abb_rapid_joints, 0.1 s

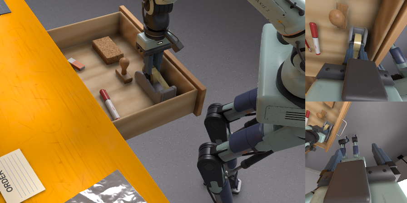R joints -30 0 -7 103 -23 77 26, 287 -151 1003, 0 0 -100, 0 -100 0, 94. L joints -9 36 8 111 -46 38 7, 330 76 724, 0 0 -100, -71 -71 0, 19. Torso joints 250. Camera 171 1007 1503, 11 -71 -70, -97 -23 8
T_ROB_R: MoveAbsJ [-29.9,0.2,-7.2,103.0,-22.7,76.5,26.3], vmax, fine, tool0;
T_ROB_R: g_MoveTo 94.0;
T_ROB_L: MoveAbsJ [-9.0,36.2,7.9,110.9,-46.0,38.2,6.6], vmax, fine, tool0;
T_ROB_L: g_MoveTo 18.9;
Set_torso [249.6];

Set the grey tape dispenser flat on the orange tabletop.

T_ROB_L: MoveAbsJ [-7.7,34.7,7.7,112.6,-46.2,37.4,5.5], vmax, fine, tool0;
T_ROB_L: g_MoveTo 0.0;
